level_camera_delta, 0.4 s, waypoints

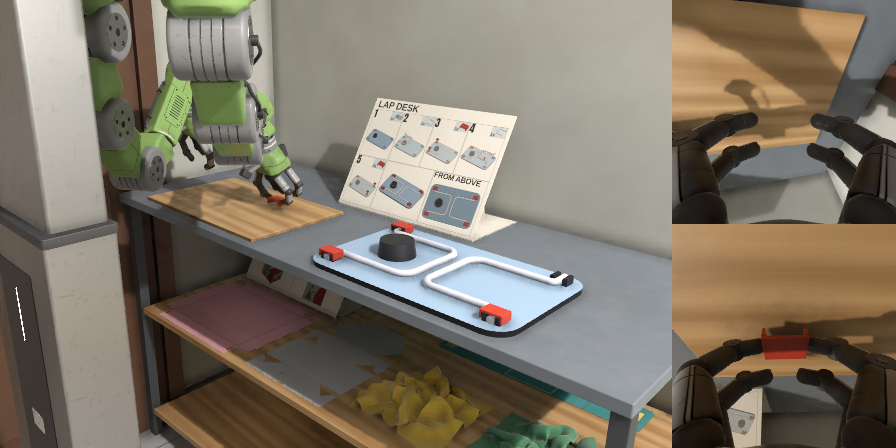R -134 486 1619, 25 94 24, -70 0 71, 38, tips 18 -25 131, 18 29 131, -18 21 129, -18 -20 129. L -347 410 1714, 8 94 33, -71 -18 68, 52, tips 19 34 133, 18 -34 133, -18 -34 133, -18 34 133. Base. Camera 518, 0 32 95, 100 0 0

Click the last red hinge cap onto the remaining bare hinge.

R560450460501500499484t500510495i500483494m500491496r500509496 L500499499500500500501t500501500i500500500m500500500r500499499 B500499500
